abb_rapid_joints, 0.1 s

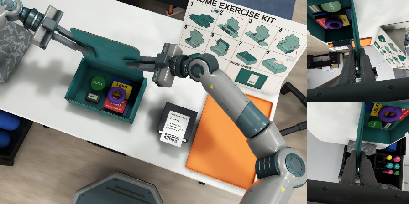R joints 67 26 -74 89 -71 46 -48, 641 97 926, -2 87 -50, -100 -2 0, 9. L joints 69 57 -76 81 139 -67 96, 640 256 925, 0 -87 -50, 100 -1 0, 9. Torso joints 673. Base. Camera 317 -93 1767, 25 9 -96, 33 -94 0
T_ROB_R: MoveAbsJ [67.3,26.2,-74.3,88.7,-70.5,46.0,-47.6], vmax, fine, tool0;
T_ROB_R: g_MoveTo 8.8;
T_ROB_L: MoveAbsJ [68.6,56.6,-76.2,80.6,139.2,-67.1,96.0], vmax, fine, tool0;
T_ROB_L: g_MoveTo 9.4;
Set_torso [672.8];
Set_base [0.0,0.0,0.0];

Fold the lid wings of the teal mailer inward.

T_ROB_R: MoveAbsJ [67.6,28.1,-76.3,94.2,-76.9,40.9,-44.5], vmax, fine, tool0;
T_ROB_R: g_MoveTo 4.3;
T_ROB_L: MoveAbsJ [67.4,59.6,-76.0,86.0,138.5,-61.8,93.1], vmax, fine, tool0;
T_ROB_L: g_MoveTo 4.7;
